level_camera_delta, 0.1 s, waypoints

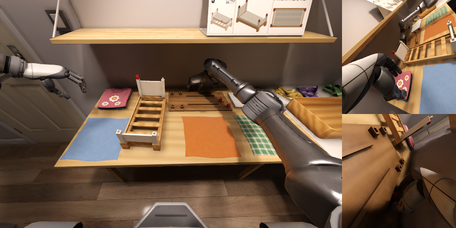R 164 472 724, 1 91 41, -100 0 2, 25, tips 14 22 134, 17 80 136, 7 47 80, -11 43 71. L -413 283 409, 5 97 22, -78 18 -59, 49, tips 13 -18 134, 25 -84 135, 6 -83 135, -11 -84 131. Base. Head 0 45. Camera 1275, 0 71 70, 100 0 0

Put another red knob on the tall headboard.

R500502501500501500499t500499500i500500500m500500500r500500500 L499501500500501500499t500500500i500500500m500500500r500500500 B500500500 E502500
